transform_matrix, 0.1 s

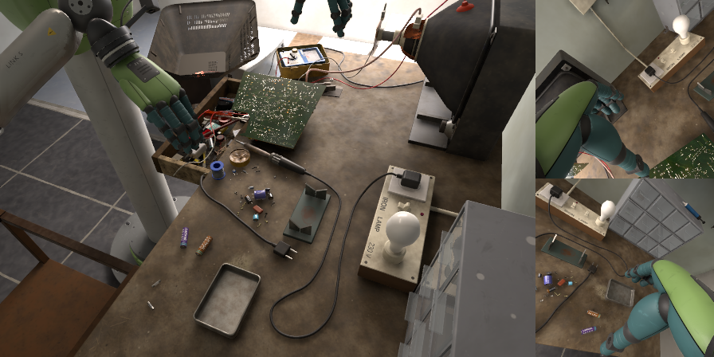R 506 -146 1041, 0 0 -100, 100 3 0, 96, tips 15 -12 123, 21 106 124, 4 106 125, -13 107 122, -28 104 102. L 566 244 1088, 0 0 -100, -100 -3 0, 93, tips 15 12 123, 19 -106 124, 4 -86 123, -13 -92 122, -28 -99 105. Camera 957 -447 1451, -43 53 -73, 81 59 -4
right matrix: -0.028 1.000 0.000 0.506 1.000 0.028 0.000 -0.146 0.000 0.000 -1.000 1.041; gripper: 0.096; thumb: 0.015 -0.012 0.123; index: 0.021 0.106 0.124; middle: 0.004 0.106 0.125; ring: -0.013 0.107 0.122; little: -0.028 0.104 0.102
left matrix: 0.028 -1.000 0.000 0.566 -1.000 -0.028 0.000 0.244 0.000 0.000 -1.000 1.088; gripper: 0.093; thumb: 0.015 0.012 0.123; index: 0.019 -0.106 0.124; middle: 0.004 -0.086 0.123; ring: -0.013 -0.092 0.122; little: -0.028 -0.099 0.105

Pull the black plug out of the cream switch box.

right matrix: -0.028 1.000 -0.001 0.506 1.000 0.028 0.000 -0.146 0.000 -0.001 -1.000 1.041
left matrix: 0.029 -1.000 0.000 0.566 -1.000 -0.029 0.000 0.244 0.000 0.000 -1.000 1.088; gripper: 0.072; index: 0.016 -0.106 0.124; middle: 0.006 -0.043 0.079; ring: -0.010 -0.039 0.070; little: -0.021 -0.037 0.073
